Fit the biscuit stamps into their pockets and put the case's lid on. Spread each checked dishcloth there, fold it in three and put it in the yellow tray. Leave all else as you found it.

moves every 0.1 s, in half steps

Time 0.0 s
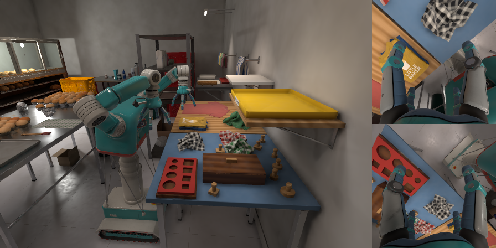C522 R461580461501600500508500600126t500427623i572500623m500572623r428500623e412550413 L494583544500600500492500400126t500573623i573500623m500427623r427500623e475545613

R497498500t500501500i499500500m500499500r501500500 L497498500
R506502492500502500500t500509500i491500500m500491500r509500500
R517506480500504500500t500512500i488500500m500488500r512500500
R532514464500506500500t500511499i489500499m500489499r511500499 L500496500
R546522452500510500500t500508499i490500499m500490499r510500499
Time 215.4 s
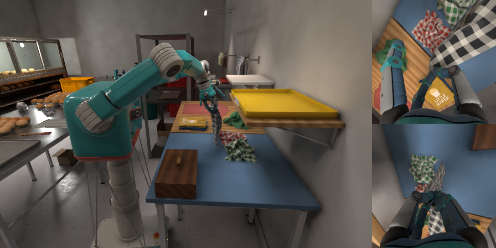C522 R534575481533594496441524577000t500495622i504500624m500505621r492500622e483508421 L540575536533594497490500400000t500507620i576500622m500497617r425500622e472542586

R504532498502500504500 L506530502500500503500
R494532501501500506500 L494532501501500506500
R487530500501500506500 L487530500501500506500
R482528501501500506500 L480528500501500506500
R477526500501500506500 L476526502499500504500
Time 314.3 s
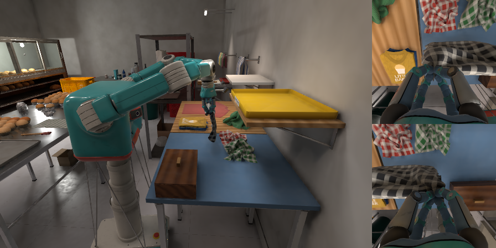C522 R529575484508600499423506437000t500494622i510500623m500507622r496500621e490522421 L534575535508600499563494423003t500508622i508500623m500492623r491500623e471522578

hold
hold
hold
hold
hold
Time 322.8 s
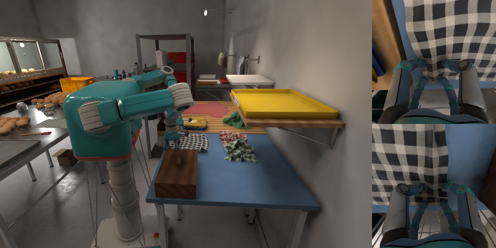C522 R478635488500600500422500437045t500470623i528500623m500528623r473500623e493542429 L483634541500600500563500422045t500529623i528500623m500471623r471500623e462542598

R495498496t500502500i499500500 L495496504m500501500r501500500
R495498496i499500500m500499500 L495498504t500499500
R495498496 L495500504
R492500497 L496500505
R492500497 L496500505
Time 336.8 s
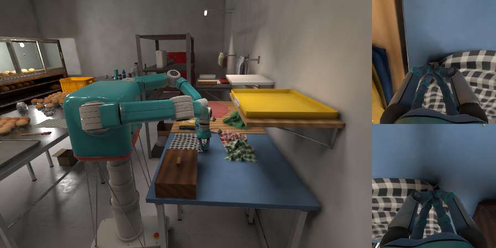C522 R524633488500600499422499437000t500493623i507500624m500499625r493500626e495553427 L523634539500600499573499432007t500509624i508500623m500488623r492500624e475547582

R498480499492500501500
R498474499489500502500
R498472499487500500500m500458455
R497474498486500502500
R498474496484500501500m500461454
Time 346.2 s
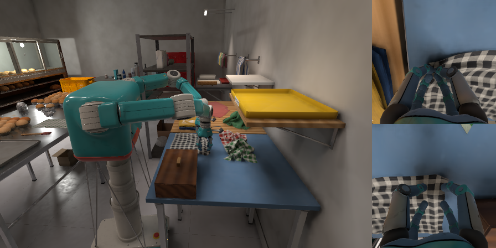C522 R524629484499600500422499437042t500473623i527500623m500528623r473500623e496550422 L523634539500600499573499432007t500509624i508500623m500488623r492500624e475547582

hold
R499502502
R495508504
R492516504
R489518504501498498500
R492516504
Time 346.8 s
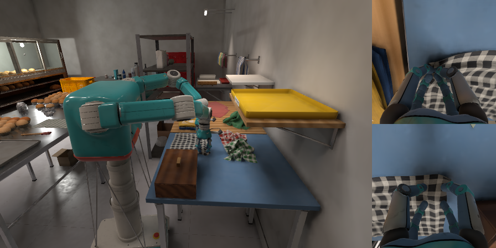C522 R523632485500600500423500437042t500473623i527500623m500528623r473500623e496552423 L523634539500600499573499432007t500509624i508500623m500488623r492500624e475547582

R493510502
R496504502
hold
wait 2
R500500500
R500502500
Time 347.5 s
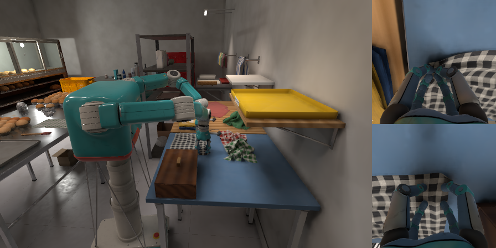C522 R522634485500600500423500436042t500473623i527500623m500528623r473500623e496553423 L523634539500600499573499432007t500509624i508500623m500488623r492500624e475547582

R497506500
R497506500
R499504502
R499506502
hold
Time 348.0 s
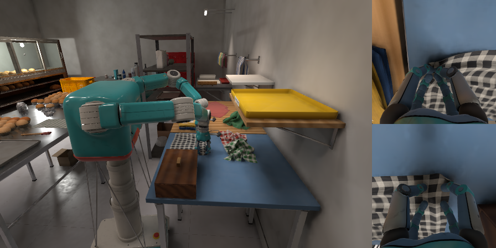C522 R522635485500600500423500437041t500473623i527500623m500528623r473500623e496554424 L522634539501600499573499432007t500509624i508500623m500488623r492500624e475547582

Ri501500500
R498506499500500500500
Rm500499500
hold
R499504502t500504500i496500500m500496500r504500500
hold
R499504504t500504500m500496500
R498504506t500504500i496500500m500496500r504500500
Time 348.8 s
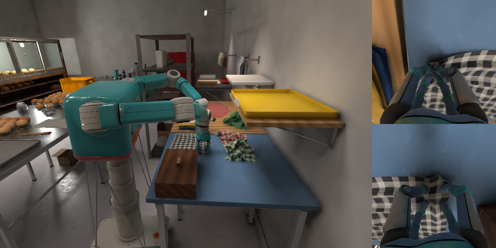C522 R523636486501600500423500437033t500477623i523500622m500524623r477500623e495554424 L523634539500600499573499432007t500509624i508500623m500488623r492500624e475547582

R498504506t500504501m500496501r504500501
R498504506t500504501i497500501
Rt500504500i497500500m500496500r504500500
R499506504t500505500i496500500m500495500r505500500
R499504504t500505500i495500500m500495500r505500500
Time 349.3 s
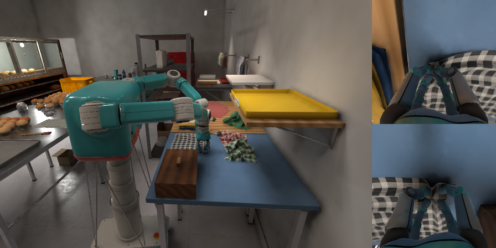C522 R523635487501600500423500437019t500485623i519500623m500518623r483500623e495555426 L522634539500600499573499432007t500509624i508500623m500488623r492500624e475547582

R498504506t500504500m500496500r505500500
Rt500504500i496500500m500496500r505500500
R499504504t500504500i496500500m500496500r505500500
R499504504t500504500i496500500m500496500r505500500
Rt500504500i496500500m500496500r505500500
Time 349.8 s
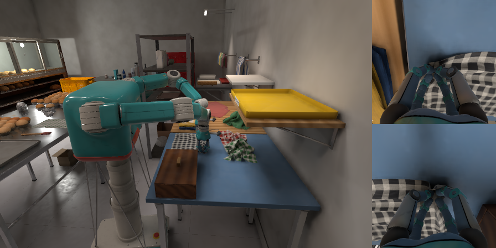C522 R523635488500600500423500437008t500490623i514500623m500512623r488500623e495555427 L522634539500600499573499432007t500509624i508500623m500488623r492500624e475547582

R499506502t500505500i496500500m500496500r505500500
Rt500505500i495500500m500495500r501500500
R497506500t500501499i494500500m500495500r500500499
R497506500i493500499m500494500
Ri498500499m500493499
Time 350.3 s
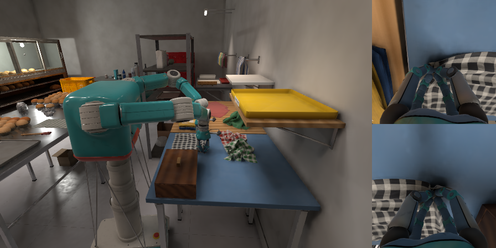C522 R523635488501600500423501437004t500491624i512500625m500508624r488500623e495555427 L522634539500600499573499432007t500509624i508500623m500488623r492500624e475547582

R497506500m500492501
Rt500507497i488500494m500487496r509500496
Rt500519488i471500481m500475479r525500483
Rt500529478i460500465m500465461r537500468
Rt500531474i458500459m500462455r539500462
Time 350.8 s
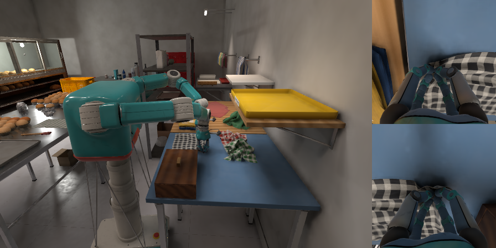C522 R523635488500600500423500437000t500492623i510500623m500504624r490500622e495555427 L522634539500600499573499432007t500509624i508500623m500488623r492500624e475547582

Rt500530475i459500460m500462457r538500463
L497504500
R498500499498500499500 L500500500501500498500
R498494499500500497500 L501494498501502496500
R498484499500500493500 L502484497500506493500
R498476496500500490500 L505474496500508493500
R496468495500500490500r538500464 L505468496500508490500
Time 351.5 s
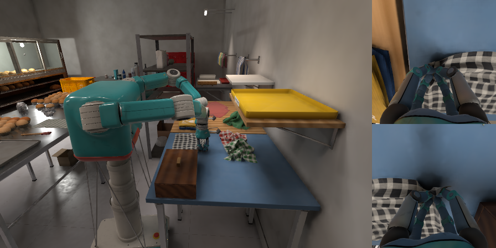C522 R523632488505600499423504437000t500492623i510500623m500504624r490500622e495551426 L524632538505600500571497429007t500508624i507500623m500488623r492500624e475545583

R498468496500500490500 L505468496500506490500
R497468498498500489500 L505468496500506490500r540500459
R495468496498500489500 L505468496500506490500
R495468496498500489500 L504468498498504489500
R495470496497500490500 L502468497500504487500
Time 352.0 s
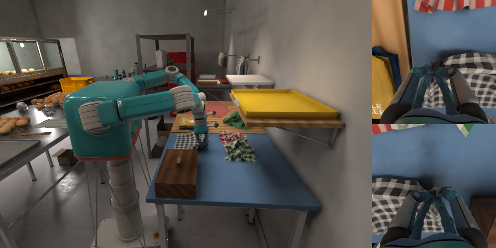C522 R522624487515599499424511436000t500492623i510500623m500504624r490500622e495543424 L526623537515599499566489426007t500508623i507500623m500489623r492500624e472540585

R498468496497500490500 L502470497501504488500
R498468496500500490500 L504470498500504490500
R495474496499500492500 L502474497499504492500
R497480498500500493500 L501478498500504493500
R498488499
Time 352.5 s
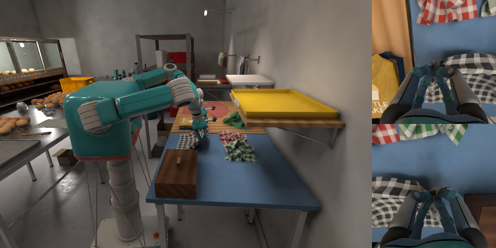C522 R522617486523597498425517436000t500492623i510500623m500504624r490500622e494536423 L527617537523597498562484423007t500508623i507500623m500489623r492500624e470536587

L500494500
hold
hold
R497496500498500499500
hold
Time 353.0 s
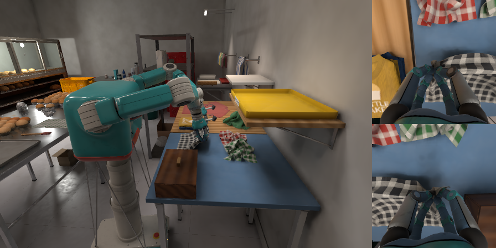C522 R522617486524597498425517436000t500492623i510500623m500504624r490500622e494536423 L527616537524597499562484423007t500508623i507500623m500489623r492500624e470536587

R498498499
R494498498 L493496500498500499500
R488496499500500497500 L487494500
R479492501499500494500 L479494501498500496500
R472490501499502494500 L473492502499500494500
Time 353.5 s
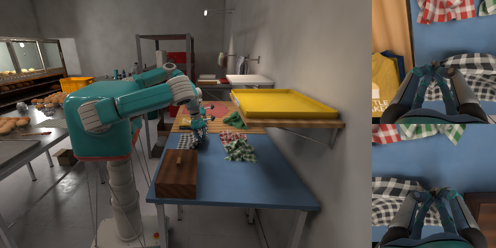C522 R520616486526597497425518436000t500492623i510500623m500504624r490500622e494534423 L525616537525597498561482423007t500508623i507500623m500489623r492500624e468535589

R470490500499502494500 L470492503499500494500
R470492500499500494500 L470492503499500494500
R470494500499500494500 L469494501499500494500
R467498500499500494500 L469496501499500494500e485490514
R469500501499500494500 L470500503499500494500e486492512
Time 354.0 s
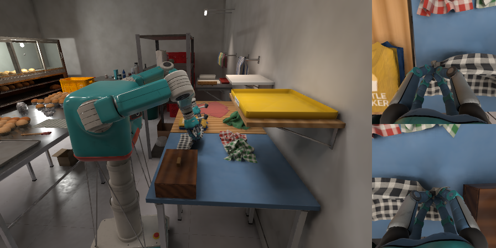C522 R512615486531595497426522437000t500492623i510500623m500504624r490500622e492530424 L517615537530595497560478423007t500508623i507500623m500489623r492500624e464533593

R470504500499500494500 L470504503499500494500
R472506501499500494500 L470506503499500494500
R472506501498500496500 L470508503499500494500
R472508501498500496500 L470510503
R472512501499500494500 L472512501500500497500
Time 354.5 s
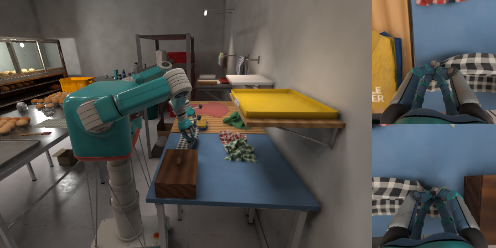C522 R504618487535594496427524436000t500492623i510500623m500504624r490500622e491529428 L509617538535594496559475423007t500508623i507500623m500489623r492500624e461534597

R474514501 L474512501499500494500
R474514501501500496500 L475514503499500494500
R474514501499500494500 L475514503501500496500
R474516501 L476514502501500496500
R477516500500500497500 L476516502
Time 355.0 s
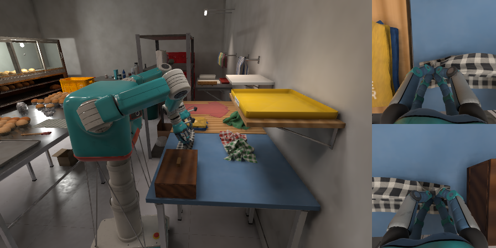C522 R498622487539592495428527436000t500492623i510500623m500504624r490500622e490531432 L503622538539592496558472423007t500508623i507500623m500489623r492500624e459538599

R477516500501500496500 L476516502500500497500
R476516502500500497500e491504521 L476516502500500497500
R476516502 L476516502
R476516502 L476516502e499508504
R477516500e502520507 L478516503
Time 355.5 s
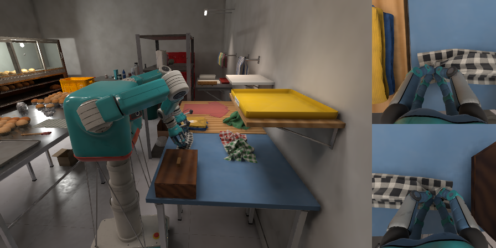C522 R492627488540591495428528436000t500492623i510500623m500504624r490500622e488533437 L497627539540591496557471423007t500508623i507500623m500489623r492500624e458541601

R480512500e504524505 L479512501
R484508501 L484508501
R492504501 L492504501
hold
R498498499
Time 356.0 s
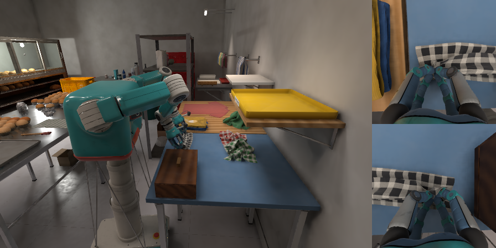C522 R489630488540591495428528436000t500492623i510500623m500504624r490500622e488536438 L494629539540591496557471423007t500508623i507500623m500489623r492500624e458543602

hold
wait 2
R500498500 L503498500
R503500500500500503500 L506500499500500503500
R503504500501500506500 L508502499501500506500
R504504498502500507500 L512504501501500508500
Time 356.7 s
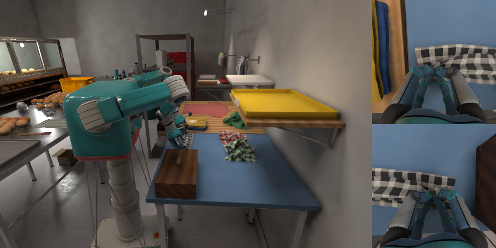C522 R489631488538593496428527436000t500492623i510500623m500504624r490500622e489537437 L495630539538593496558473423007t500508623i507500623m500489623r492500624e459543601

R504504498502500514500 L512504501502500514500
R503504500501500521500 L509504502503500520500
R503504500503500525500 L507504500503500525500
R503502500504500528500 L504502501503500530500
R501500498503500530500 L503500500503500530500
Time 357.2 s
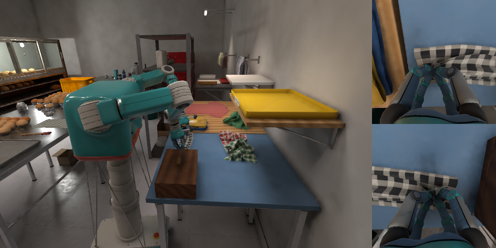C522 R490632488517599498423512437000t500492623i510500623m500504624r490500622e493541430 L497632539516599498562489423007t500508623i507500623m500489623r492500623e463540596

R498500499503500530500 L503500500504500528500i463500462
R498500499502500524500 L502500501503500522500e517494480
R498500499502500517500 L500500500501500516500
R498498499501500508500 L498498499501500508500
hold
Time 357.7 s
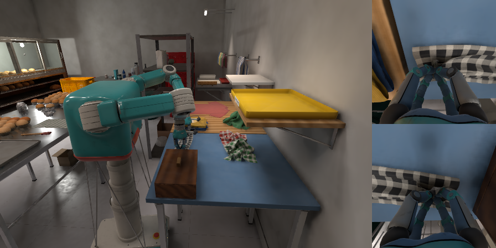C522 R490633488500600500423500437000t500492623i510500623m500504624r490500622e495546424 L497632539500600500563500422007t500508623i507500623m500489623r492500623e467539592

L499496502500500500500
hold
hold
R498502499 L497502500
R498504499 L497506500
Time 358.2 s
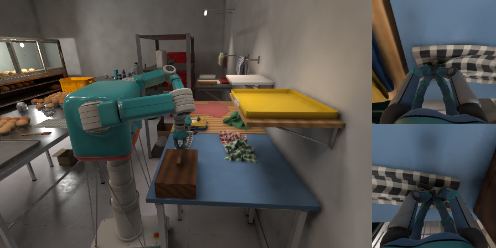C522 R490634488500600500423500437000t500492623i510500623m500504624r490500622e495546424 L497633539500600500563500422007t500508623i507500623m500489623r492500623e467540592

hold
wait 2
Ri460500461 L499500502t500469474
R498498499t500523482i467500471m500470468r531500473 Lt500476481i470500472m500534471r533500470
R500498497t500503494i489500490m500493489r510500491 L500500503t500496494i492500491m500512490r510500490
R499498494t500484500i513500499m500518499r488500500 L502498504t500515499i516500500m500489499r486500499
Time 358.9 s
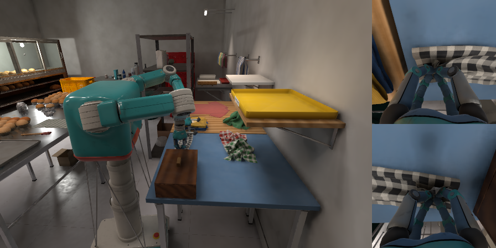C522 R490634488500600500423500437002t500491621i511500621m500506622r489500621e495546424 L497633539500600500563500422009t500510622i508500621m500488622r491500622e467540592

R499498494t500480501i518500501m500524500r482500502 L502498507t500520500i521500501m500484500r480500500
R501498496t500480502i520500502m500525502r480500503 L502498504t500520502i522500503m500481502r478500502
R500498497t500492501i511500502m500513502r489500502 L500498503t500509501i512500501m500489501r488500501
R500498497i503500500m500504500r497500500 L502498501t500501500i504500500m500496500r496500500
R500496497 L500496503
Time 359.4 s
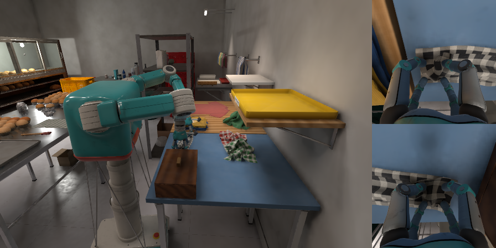C522 R490634487500600500423500437044t500471623i528500623m500528623r472500623e496546423 L498634540500600500563500422044t500528623i529500623m500472623r472500623e467540592

R499498494t500504498i494500498m500494498r506500498 L500498503t500498499i497500499m500503499r502500499
R499498494t500507498i489500497m500489497r511500497 L502498504t500495499i491500498m500509498r508500498
R501498496t500507498i489500497r511500497 Lt500491497i486500495m500514495r513500496
R501498496t500497502i504500502m500504502r496500502 L500500503i488500496m500512496
Rt500495502 L502500504t500496499i495500499m500505499r505500499
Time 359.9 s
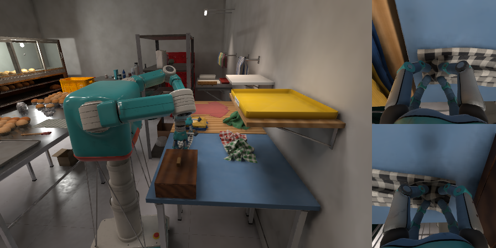C522 R490634485500600500423500437034t500475623i522500622m500522622r478500622e496546422 L499634541500600500563500422022t500520620i516500619m500484619r483500619e467541593

R500500497r492500502 L502500504t500500501i501500502m500499502r500500501
R500500497 Li504500502m500497502r497500502
Lt500501502i503500502m500497502r497500502
Li503500502
Lt500501501m500498501r498500501
Lr499500501
R498496499 L500496500m500499501
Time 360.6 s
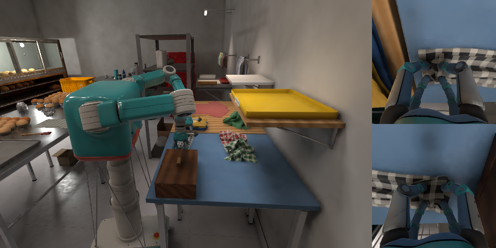C522 R490634485500600500423500437041t500473623i527500623m500527623r472500623e496546422 L499634542500600500563500422027t500521622i520500622m500481622r479500622e467541593

R498490499 L500492500
R499484502 L498484499
R499478502502500501500 L496476499500500503500
R496472502 L496472499
R493470502 L497470498t500505501i505500501m500494501r495500501
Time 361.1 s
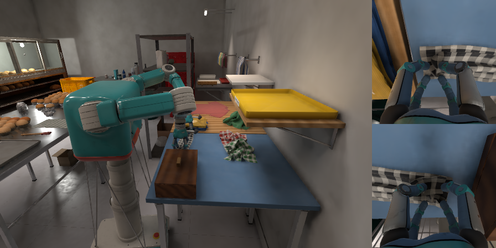C522 R490630485500600501423500437041t500472623i527500623m500527623r472500623e496544421 L499629542499600500563501423028t500521622i520500622m500480623r479500622e466539593

R492470504 L494470498t500507501i508500501m500492501r493500501
R492472504 L492470497
R492472504 L492470497i504500500
R492476504 L494476498
R493482502 L494482498
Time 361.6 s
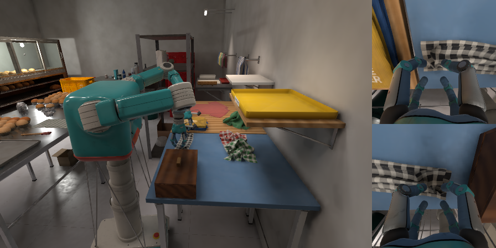C522 R488623486500600501422500437041t500472623i527500623m500527623r472500623e495540421 L497623541499600500563501422042t500528623i528500623m500472624r472500623e464535594

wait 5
L498498499
hold
hold
R496504499500502500500t500501500i499500500m500499500r501500500 L497504500t500499500i499500500m500501500r501500500
R491512498500508500500 L496514502
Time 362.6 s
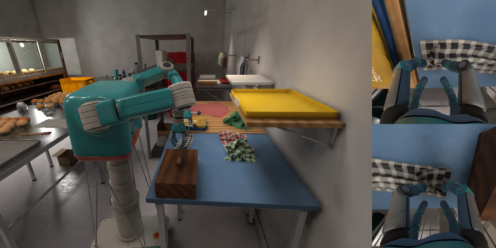C522 R488623486500600501422500437041t500473623i527500623m500527623r472500623e495539421 L497623541499600500563501422042t500528623i528500623m500472624r472500623e463535594

R487520498498512499500 L496522502500498497500
R484526498498514499500 L496526502
R484530498500514500500 L495530504
R487530498500512500500 L496530502
R492526497 L497526500
